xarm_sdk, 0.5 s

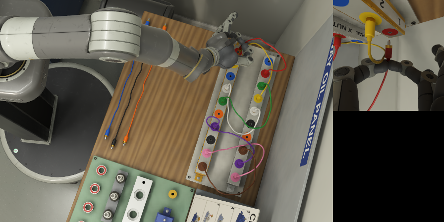R 750 198 85, 64 53 -56, -64 77 0, 0, tips 0 -12 157, 30 94 176, 0 7 161, -30 94 176. Base. Camera 543 -364 1408, -2 23 -97, 99 10 0
arm.set_servo_cartesian([749.9, 197.9, 85.5, 179.5, 55.9, -140.7])
arm.set_gripper_position(0)
arm.move_thumb(0.0, -11.7, 157.3)
arm.move_index(30.3, 94.2, 176.1)
arm.move_middle(0.0, 7.0, 160.9)
arm.move_ring(-30.3, 93.9, 176.4)
base.move(0.0, 0.0, 0.0)

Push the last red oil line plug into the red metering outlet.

arm.set_servo_cartesian([749.8, 197.7, 84.2, 179.6, 55.9, -140.7])
arm.move_thumb(0.0, -8.5, 155.1)
arm.move_index(30.3, 94.9, 176.5)
arm.move_middle(0.0, -1.2, 155.7)
arm.move_ring(-30.3, 94.0, 175.9)
